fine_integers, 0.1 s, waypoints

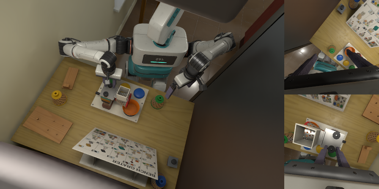R 307 -294 204, 0 0 -100, -17 -99 0, 37. L 400 60 359, 0 0 -100, 50 -87 0, 128. Base. Camera 790 -242 1171, -40 13 -91, 2 99 13
30680,-29379,20450,31288,-2696,-2,3729,40047,6008,35879,30331,8142,-29,12800,0,0,0

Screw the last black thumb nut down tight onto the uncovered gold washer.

30697,-29412,20426,31415,1166,-101,3729,40029,6029,35879,30371,8104,-37,12800,-13,0,-1
